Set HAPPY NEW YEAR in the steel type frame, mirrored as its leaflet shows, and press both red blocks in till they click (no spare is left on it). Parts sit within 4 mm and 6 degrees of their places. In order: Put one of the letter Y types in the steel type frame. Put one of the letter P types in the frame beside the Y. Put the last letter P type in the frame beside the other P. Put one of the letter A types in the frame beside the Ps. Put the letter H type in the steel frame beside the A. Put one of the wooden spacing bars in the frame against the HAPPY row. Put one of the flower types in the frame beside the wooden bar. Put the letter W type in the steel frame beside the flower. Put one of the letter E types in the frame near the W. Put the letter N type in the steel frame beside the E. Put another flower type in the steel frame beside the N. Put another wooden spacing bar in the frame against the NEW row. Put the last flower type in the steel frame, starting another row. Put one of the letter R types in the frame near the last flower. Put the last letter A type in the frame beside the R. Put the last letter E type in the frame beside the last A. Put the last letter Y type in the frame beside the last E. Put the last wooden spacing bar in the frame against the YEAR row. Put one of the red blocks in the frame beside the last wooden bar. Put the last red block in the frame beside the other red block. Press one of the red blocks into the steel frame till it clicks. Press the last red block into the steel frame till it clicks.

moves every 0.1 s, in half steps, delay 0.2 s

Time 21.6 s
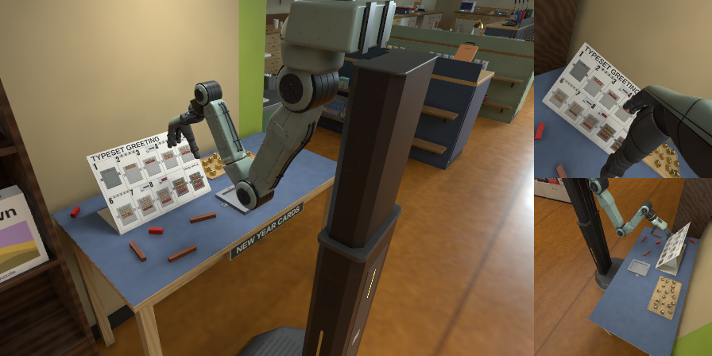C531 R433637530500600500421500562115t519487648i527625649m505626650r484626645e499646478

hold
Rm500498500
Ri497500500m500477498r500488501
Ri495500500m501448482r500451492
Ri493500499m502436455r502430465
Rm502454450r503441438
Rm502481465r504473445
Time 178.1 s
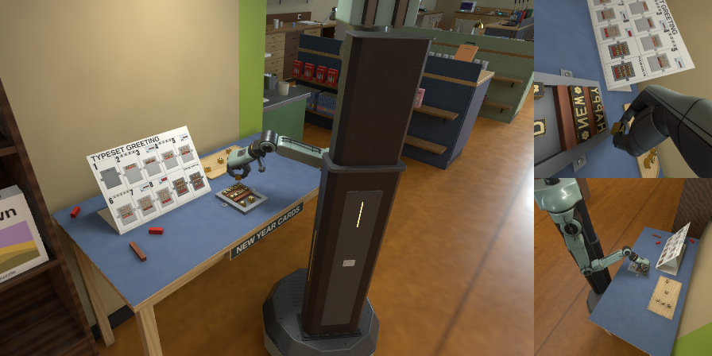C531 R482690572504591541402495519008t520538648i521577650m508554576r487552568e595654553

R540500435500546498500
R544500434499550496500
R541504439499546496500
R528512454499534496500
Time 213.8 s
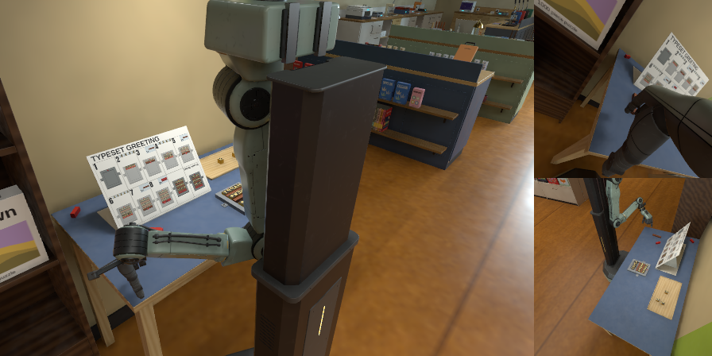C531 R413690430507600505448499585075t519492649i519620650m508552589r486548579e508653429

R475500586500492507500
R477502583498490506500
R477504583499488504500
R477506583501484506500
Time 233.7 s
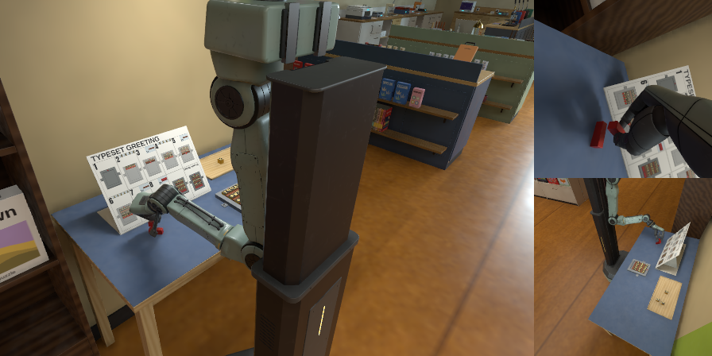C531 R413690501510584553407489535002t520541648i521570650m508554576r486552567e507653415

R600500582503522499500
R605500578501522498500
R609500571502522497500
R612500566502522497500
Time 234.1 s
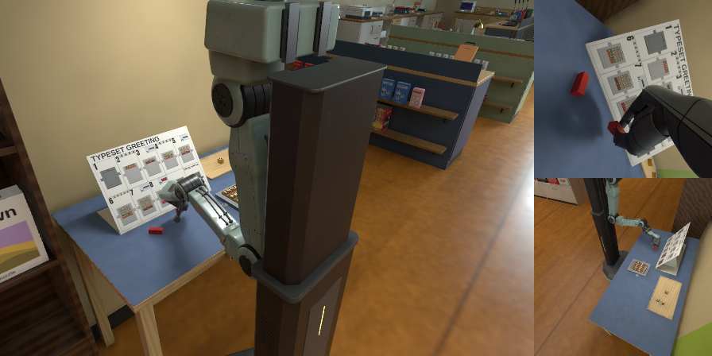C531 R435690519518584551414489549002t520541648i521570650m508554576r486552567e504653410

R614500560501520498500
R616498556501520498500
R619498551502520497500
R620500547502520497500
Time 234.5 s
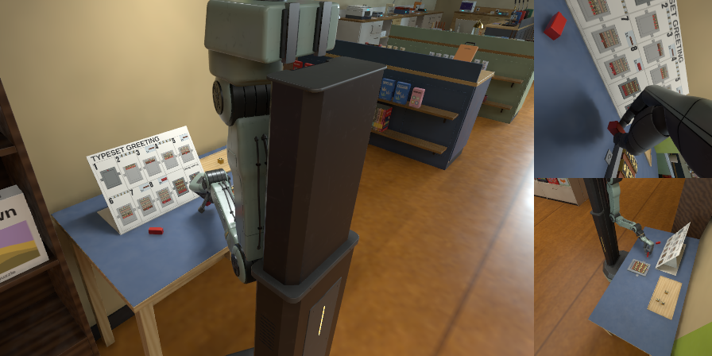C531 R460690532526584548422489561002t520541648i521570650m508554576r486552567e499653408

R620502542501520498500
R620500540501520498500
R612500537501518498500
R585508527499514497500
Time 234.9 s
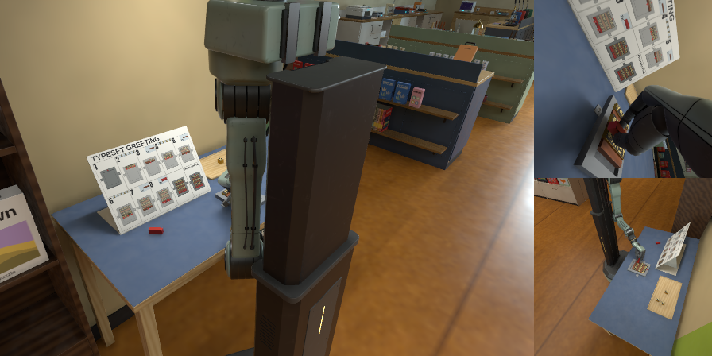C531 R487690541532584544431489572002t520541648i521570650m508554576r486552567e494653412

R553514518499510497500
R525512509
R508504503
hold
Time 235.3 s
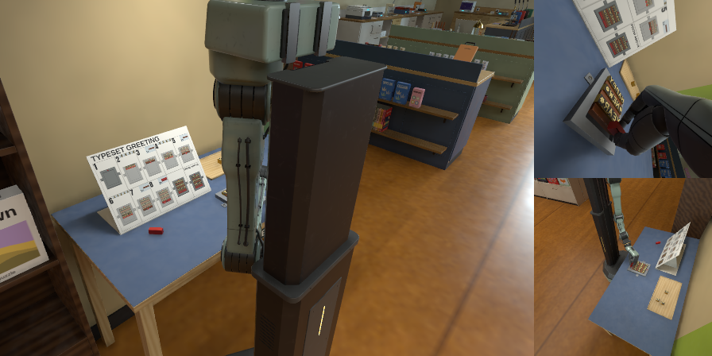C531 R500692545535584541436489576002t520541648i521570650m508554576r486552567e493654416

hold
R502506501501498498500
R503512499501496498500
R500514500500496500500
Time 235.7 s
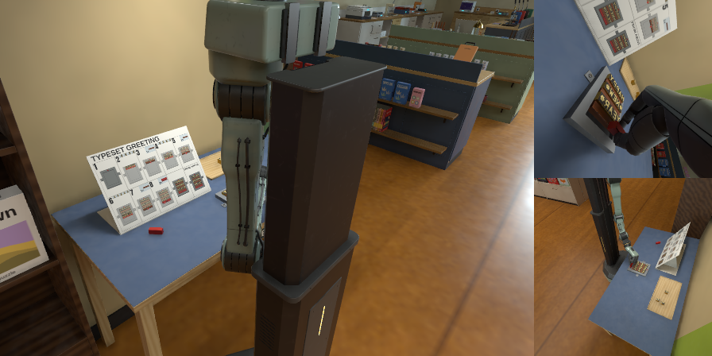C531 R500693545536583542436490576002t520541648i521570650m508554576r486552567e493654416

R499510502
R499504502
R498502503
hold
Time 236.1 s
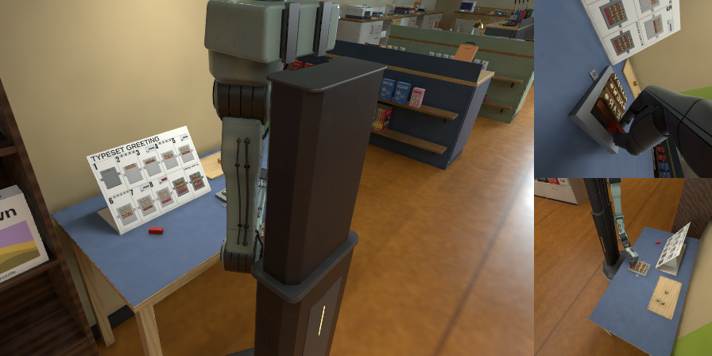C531 R500695545535583543434490575002t520541648i521570650m508554576r486552567e493654416

R499502502
R500502500
R502502501
hold
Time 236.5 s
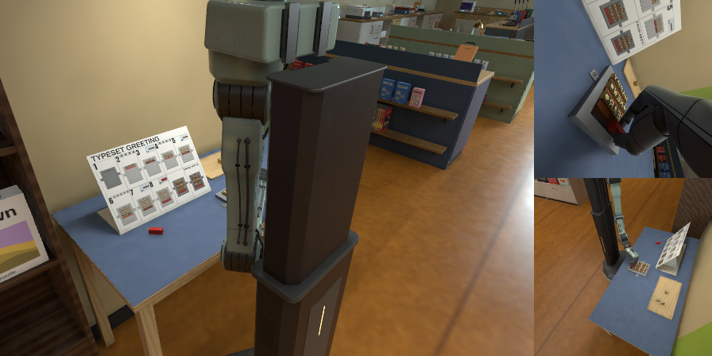C531 R500695546535583542434490575002t520541648i521570650m508554576r486552567e493654416

R500500500
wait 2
R500502500t501510497i502489496
R500504500t500503499i500496499
Rt500499500i500501500
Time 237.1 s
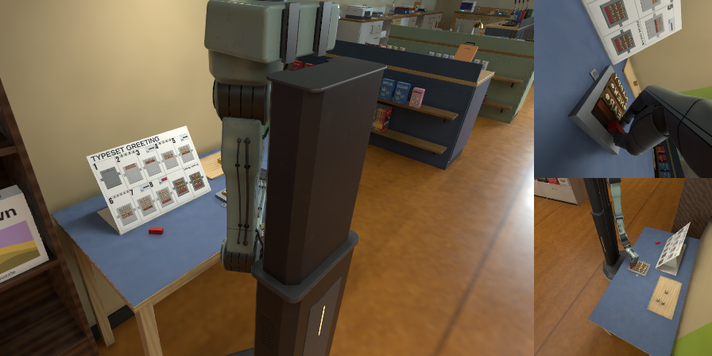C531 R500696546535583543434490575002t520541648i521570650m508554576r486552567e493654416

hold
Ri500501500
R500500500t500499500i500501500
R500486500t500497500i499503500
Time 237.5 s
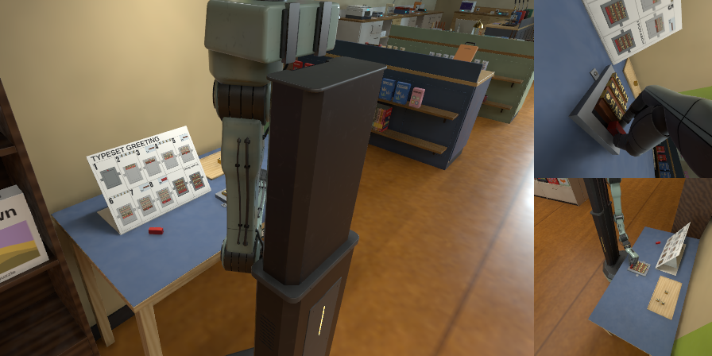C531 R500696546535583543434489575005t519539648i521572650m508554576r486552567e493654416

R497472498t500497500i499504500
R484474492499502502500m500500502r500499502
R467482481497506505500t501500500i500502500r500498506
R441490466492512509500t500501500m500499508
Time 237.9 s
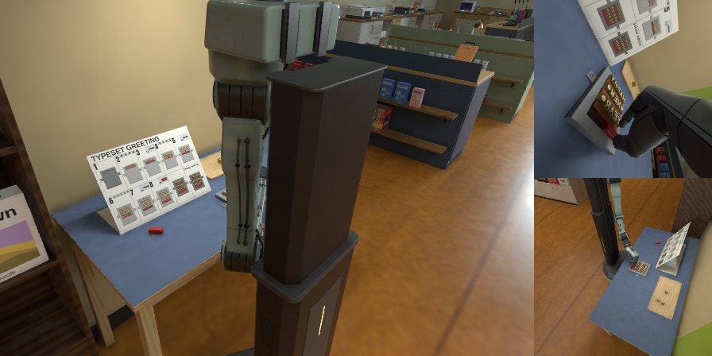C531 R498692545535584542435489575010t519536648i521575650m508554576r486552567e493654416

R420496455490518512500m500499506r500499506
R410498451491520513500t500500501m500499509r500499506
R413500451493520515500t500499500m500500506r500499506
R415500452493518515500m499500505r500499504
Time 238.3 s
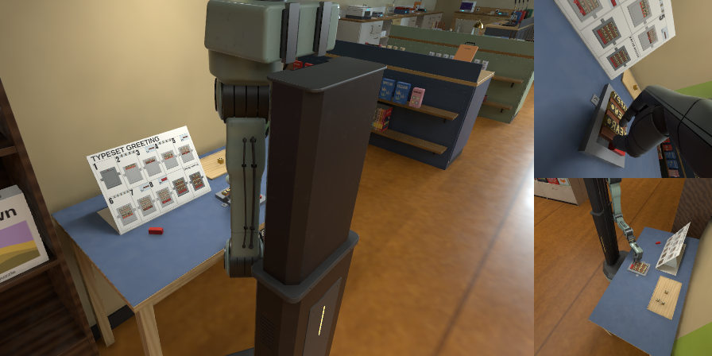C531 R482690535533589533446490583009t519536649i521576650m508552584r486549575e496653410

R415500452492518516500
R415500452492518516500m500500502
R412500452492518516500
R410500451492520516500
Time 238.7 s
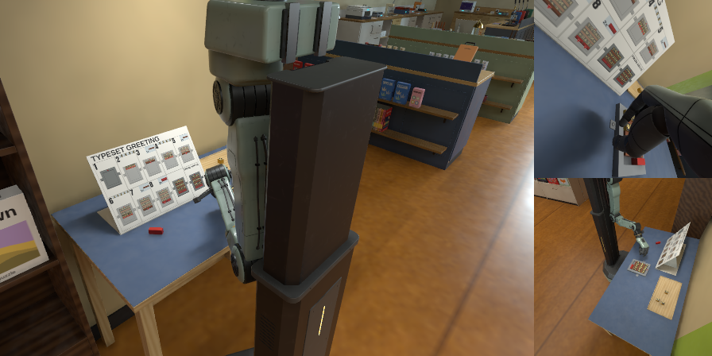C531 R463691524527593524460489591010t519536648i521576650m508552589r486548579e501653409

R411500449494520517500
R410500448492520519500
R406500446492520519500
R403500444495520518500
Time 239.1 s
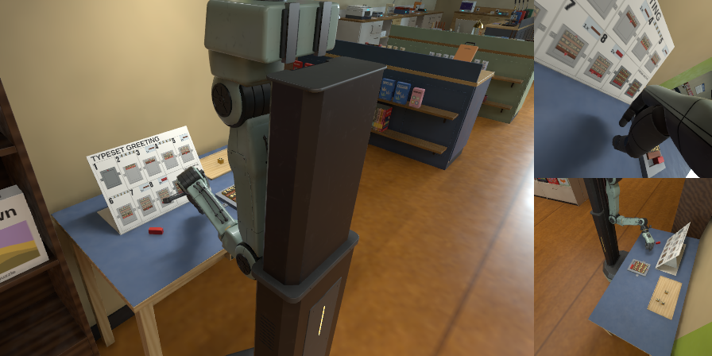C531 R443690512518597516476489596010t519535648i521576650m508552590r486548579e503653415

R401502443495522518500
R405504445495520518500
R414506449495518518500
R434516462496514514500
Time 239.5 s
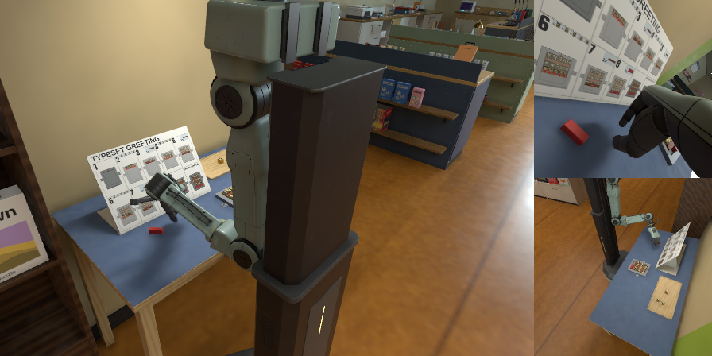C531 R421691500507599513493488599010t519535648i521576650m508552590r486548579e497654422

R456524476496510509500
R479520489
R493508496
hold
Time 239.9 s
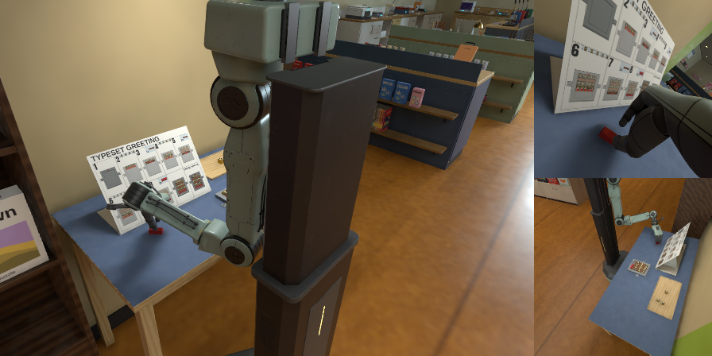C531 R410695493501599511502489599010t519535648i521576650m508552590r486548579e492654425

R500500500
hold
R500510500
R498522499
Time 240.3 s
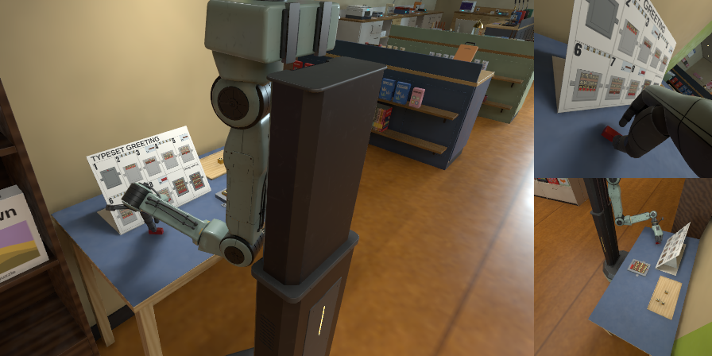C531 R410695493501599510502490599010t519535648i521576650m508552590r486548579e492654425

R498524499501500503500
R500518500
R500510500500500500500
R500504500
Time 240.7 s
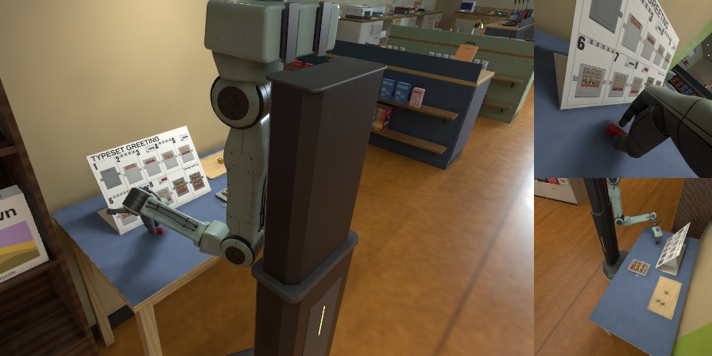C531 R410699493499599511502489599010t519535648i521576650m508552590r486548579e493654425

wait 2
Rt500502500i500497500
R501500498t500504500i500494500
Rt500504500
Rt500504500i501494500
